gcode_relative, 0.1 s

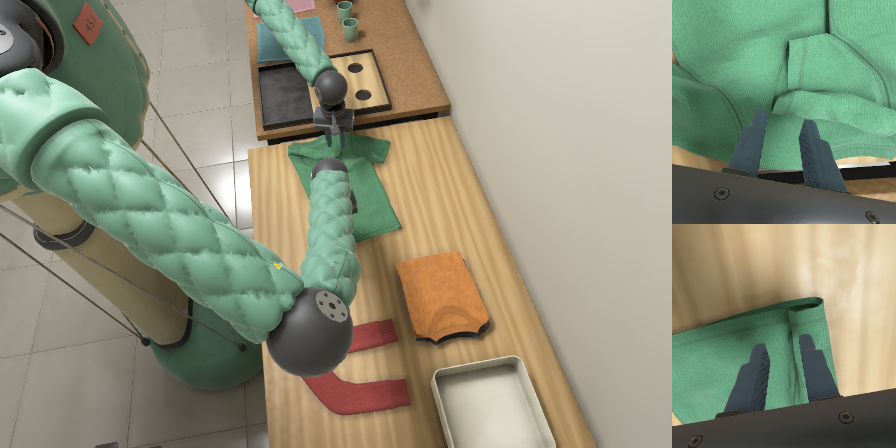R 525 -130 63, 0 0 -100, -100 -8 0, 28. L 574 174 62, 0 0 -100, -95 31 0, 30. Base. Camera 486 -799 1073, 3 56 -83, 99 -16 -6

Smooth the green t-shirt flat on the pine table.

T2 G91 G1 X-0.1 Y-0.1 Z-2.1
